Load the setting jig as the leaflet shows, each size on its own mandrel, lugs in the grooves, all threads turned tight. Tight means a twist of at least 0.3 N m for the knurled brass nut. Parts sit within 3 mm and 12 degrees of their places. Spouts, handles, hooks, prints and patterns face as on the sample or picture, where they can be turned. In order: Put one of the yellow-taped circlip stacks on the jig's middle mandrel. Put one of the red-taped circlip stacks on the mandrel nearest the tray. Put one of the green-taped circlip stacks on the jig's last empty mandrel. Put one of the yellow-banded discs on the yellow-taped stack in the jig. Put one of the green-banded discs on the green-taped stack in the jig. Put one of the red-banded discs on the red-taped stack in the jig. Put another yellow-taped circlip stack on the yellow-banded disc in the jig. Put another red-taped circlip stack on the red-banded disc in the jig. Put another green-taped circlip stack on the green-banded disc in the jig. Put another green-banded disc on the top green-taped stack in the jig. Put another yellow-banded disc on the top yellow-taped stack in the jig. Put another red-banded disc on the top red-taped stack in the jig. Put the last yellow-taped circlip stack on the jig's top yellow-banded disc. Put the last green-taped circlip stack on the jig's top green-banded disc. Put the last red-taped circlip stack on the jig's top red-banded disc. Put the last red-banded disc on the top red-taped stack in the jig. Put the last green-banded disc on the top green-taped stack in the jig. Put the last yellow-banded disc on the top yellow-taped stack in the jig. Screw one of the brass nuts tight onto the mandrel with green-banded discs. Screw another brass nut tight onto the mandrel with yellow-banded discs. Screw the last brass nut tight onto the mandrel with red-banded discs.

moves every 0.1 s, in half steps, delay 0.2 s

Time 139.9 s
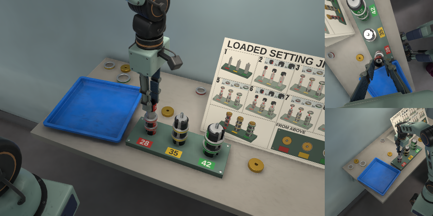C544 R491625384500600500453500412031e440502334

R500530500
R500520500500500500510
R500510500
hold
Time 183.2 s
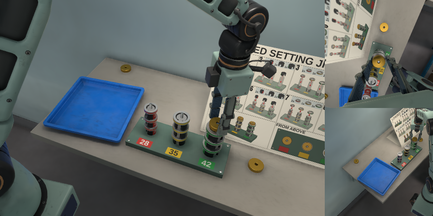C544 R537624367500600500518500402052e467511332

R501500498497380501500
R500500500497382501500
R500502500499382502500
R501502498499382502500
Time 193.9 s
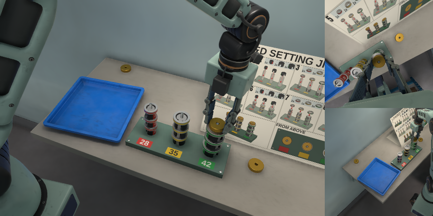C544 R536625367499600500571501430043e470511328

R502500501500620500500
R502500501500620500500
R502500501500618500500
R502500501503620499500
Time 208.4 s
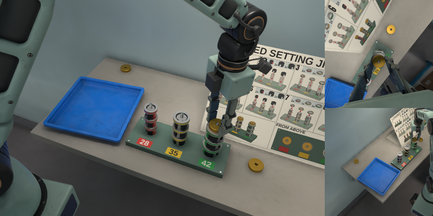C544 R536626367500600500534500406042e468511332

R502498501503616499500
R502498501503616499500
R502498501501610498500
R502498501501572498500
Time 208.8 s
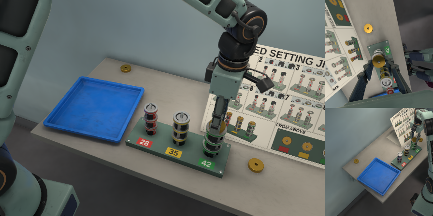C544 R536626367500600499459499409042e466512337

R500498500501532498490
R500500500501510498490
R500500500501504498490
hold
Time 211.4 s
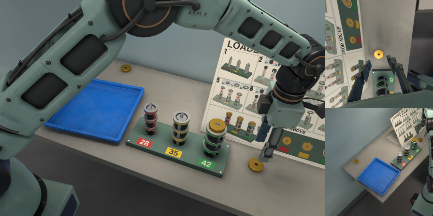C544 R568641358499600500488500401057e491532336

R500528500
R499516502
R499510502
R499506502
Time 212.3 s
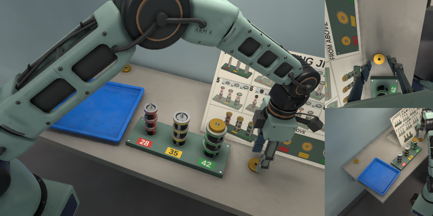C544 R569651358500600500489500401057e494537337

R499526497
R500526500
R500520500
R500512500
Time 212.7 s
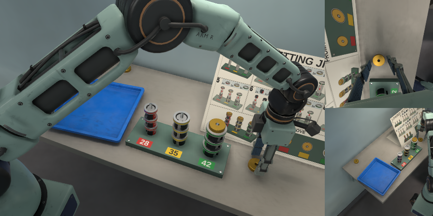C544 R569655357500600500489500401057e495539338

R500506500
R500502500
hold
R500498500500498500460
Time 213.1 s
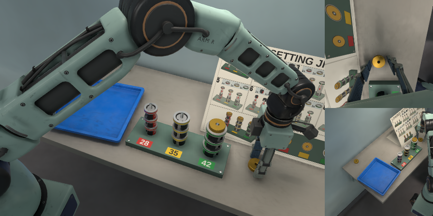C544 R569658357500600500489500401057e496540338

R500500500500498500460
R500500500500500500460
R500500500500502500460
R500500500500500500490
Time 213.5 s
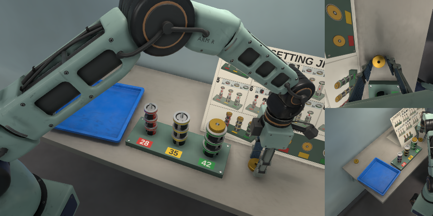C544 R569658357500600500490500401045e496540338

R500500500500500500490
R500500500500500500490
hold
hold
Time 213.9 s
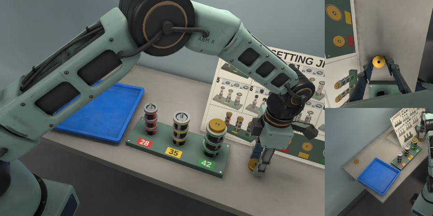C544 R569658357500600500489500401043e496540338

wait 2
R500488500500498500500
R497472501500492500500
R489444503500478500500e483466481
R480422507500462500500
R472404509500444500500
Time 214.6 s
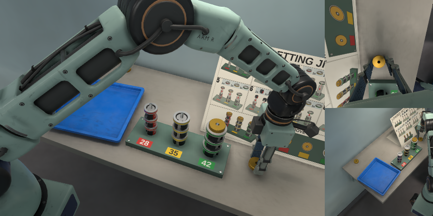C544 R569655357500600500492500400043e495539337

R465398512499432502500
R463398511499426502500
R463402511499422502500
R463422511499424502500
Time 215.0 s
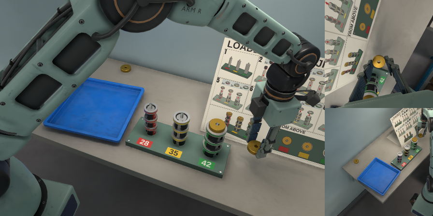C544 R564639359501600500524500403043e487527332

R462444513499424502500
R462470513497424501500
R463488511497424501500
R464498514499424502500
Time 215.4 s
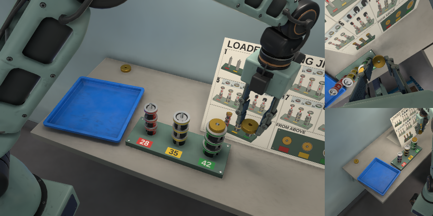C544 R555618362500600500578500438043e479517327

R464500514499424502500
R463500511499424502500
R463500511500422500500
R462500513500422500500
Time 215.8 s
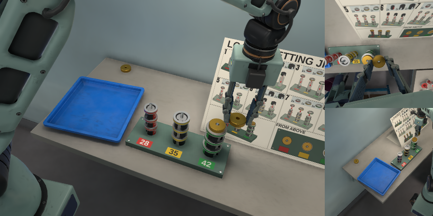C544 R547617365500600500600500491043e475514324

R462500513499422502500
R464498514499424502500
R463500511499424502500
R462500513500422500500e492490482
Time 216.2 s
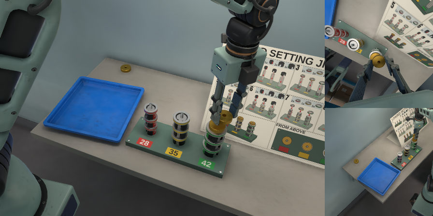C544 R539617367500600500588500548043e472511321

R464498514500422500500
R465498512499424502500
R462500513499424502500
R462500513500424500500
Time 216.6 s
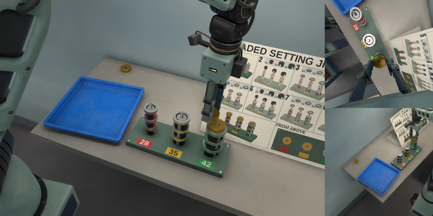C544 R531617370500600500546500589043e470509318

R463500511500422500500
R463500511499424502500
R462500513499424502500
R466498510500430500500
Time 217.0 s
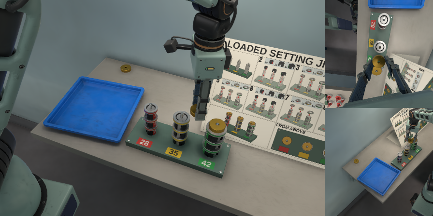C544 R523617373500600500490500599043e467507316

R471498511500438500500
R480500507499456502500
R486502504499472502500
R495506501500486500500
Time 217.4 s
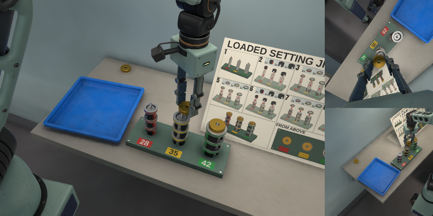C544 R515617375501600500441500581043e465506314

R500510500
R500512500
R500508500
hold
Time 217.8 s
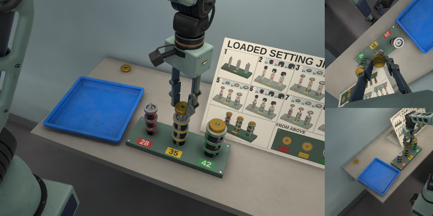C544 R513618376500600500430500572043e466506314

R500500500
R500500500
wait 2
R500504500
R500508500
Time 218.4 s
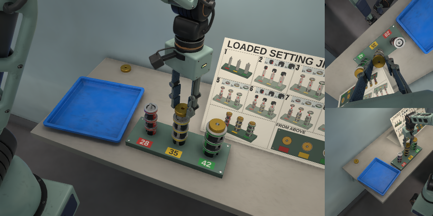C544 R513620376500600500430500572043e467507314

R498510499
R498508499
R500508500
R502508501
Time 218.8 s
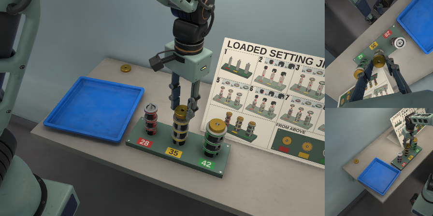C544 R513622376500600500430500572043e467507314

R500508500
R500504500
hold
hold
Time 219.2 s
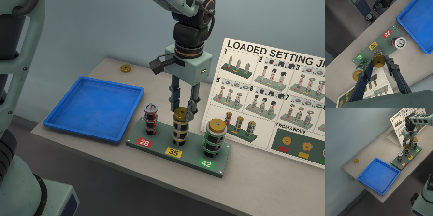C544 R513623376500600500430500572043e469508314

R500502500500550500500
R501502498500600500500
R498502499501618498500
R498502499501618498500
R498502499500618500500
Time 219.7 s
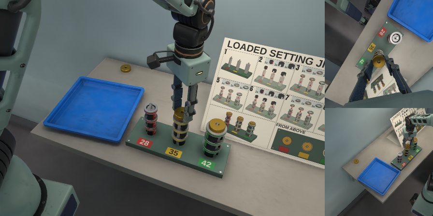C544 R513623376500600500460500592043e467507317

R498502499502618501500
R498502499503620499500
R498502499503620499500
R498502499503620499500e489498510
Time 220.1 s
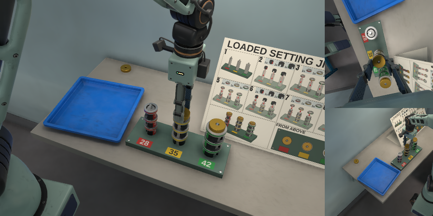C544 R513624376500600499547501588043e463506321

R498502499503618499500
R498502499501618498500
R497502501501620498500
R497502501501618498500
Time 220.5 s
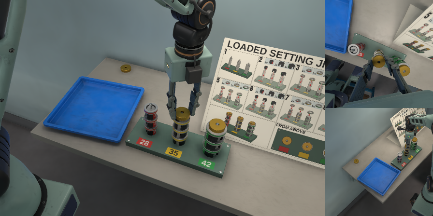C544 R513624376500600500598500518043e460505324

R497502501500616500500
R499502502500618500500
R499502502502618501500
R499502502502618501500
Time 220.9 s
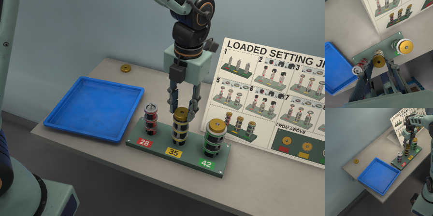C544 R513624376500600500575500434043e457505327

R499502502502618501500
R500502500503620499500
R500502500503620499500
R500502500503620499500
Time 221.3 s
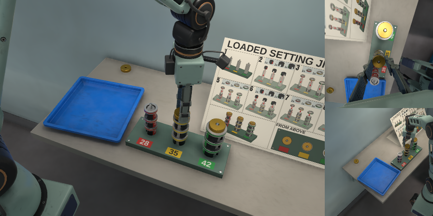C544 R513624376500600499496499400043e455505331

R500502500503618499500
R500502500503620499500e491500507
R500500500503618499500
R500500500501618498500
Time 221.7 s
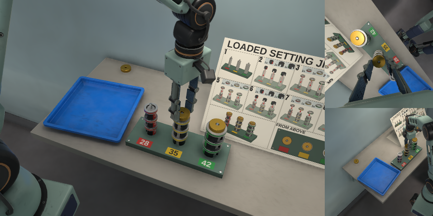C544 R513624376499600499419499441043e452505335

R500502500501618498500
R501502498501618498500
R501502498500612500510
R501502498500568500500
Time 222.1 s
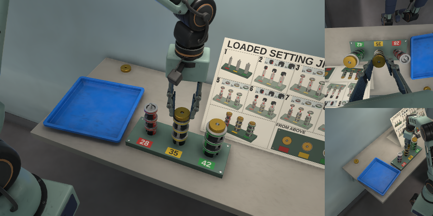C544 R513624376500600500403500525042e450506337

R502500501500526500500
hold
R500500500498490499500
R500500500498448499500
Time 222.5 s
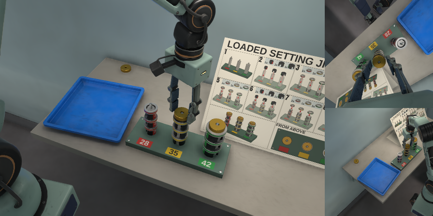C544 R513624375500600500430500572053e448506340

R499500502500406500500
R499498502500388500500
R500498500498382499500
R500500500498380499500
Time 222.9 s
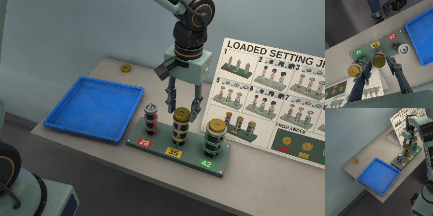C544 R513624376500600500414500551053e449506338

R500502500500380500500
R500500500500380500500e516498477
R500500500500382500500
R500500500498382499500
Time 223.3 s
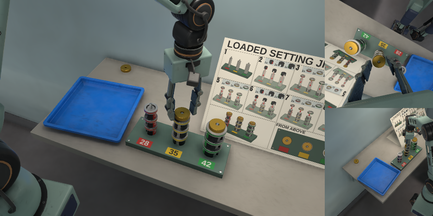C544 R513624376500600499406500465053e452505335

R500500500498382499500
R498500499498380499500
R498500499499382502500
R500500500499380502500
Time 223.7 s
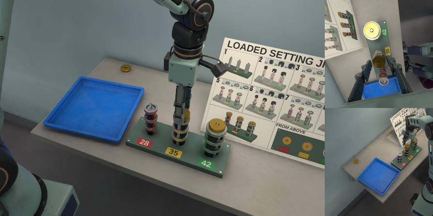C544 R513624376501600500480500402053e454505331

R502500501498382499500
R501500498498382499500
R498500499498384499500
R500500500500382500500e518502481
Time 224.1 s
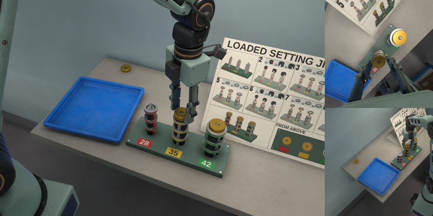C544 R513624376500600500564500423053e456505328

R500500500499382502500
R501500498497382501500
R502500501498382499500
R502500501500382500500
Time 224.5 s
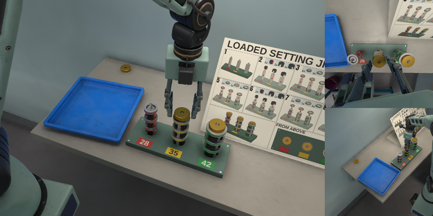C544 R513624376500600500600500491053e460505324

R500500500500382500500
R500500500498382499500
R500500500498380499500
R500500500497382501500e522508478
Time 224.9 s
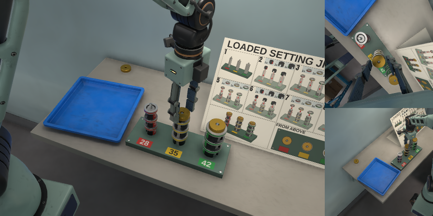C544 R513624376500600500570500572053e462506321

R500500500497384501500
R500502500499384502500
R499500502499390502460
R500500500500430500460
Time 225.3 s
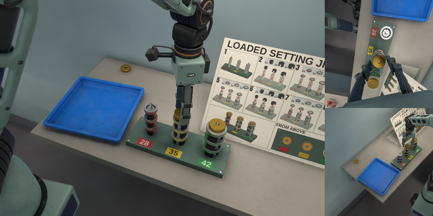C544 R513624376500600499477501597053e466507317

R500500500500474500460
R500500500500496500460
R500500500500502500490
R500500500500502500490
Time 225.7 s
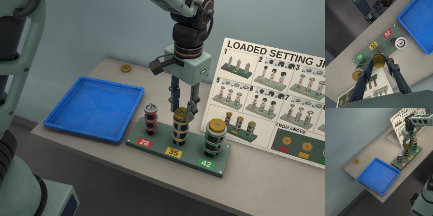C544 R513624376500600500430500571044e469508314

R500500500500500500490
hold
hold
hold
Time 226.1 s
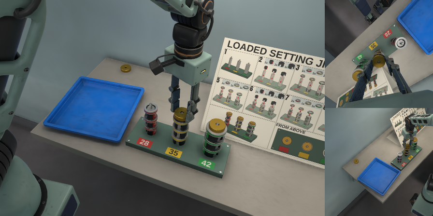C544 R513624376500600500430500571043e469508314

hold
R500500500500550500500
R500500500502600501500
R498500499503618499500
R498500499503618499500
R498500499503618499500
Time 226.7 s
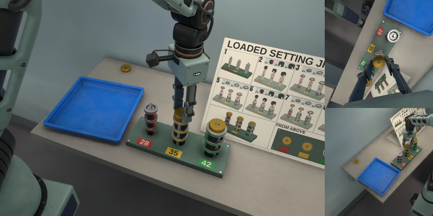C544 R513624376500600500461500592043e467507317

R498500499503618499500
R498500499503620499500
R498500499503620499500
R498500499504620498500
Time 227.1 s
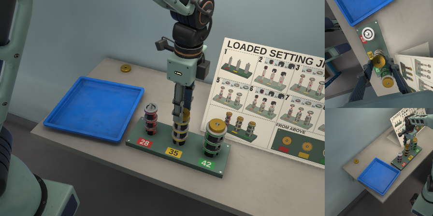C544 R513624376500600499556501583043e463506321

R498500499504620498500
R498500499504620498500
R498500499501620498500
R497500501501618498500
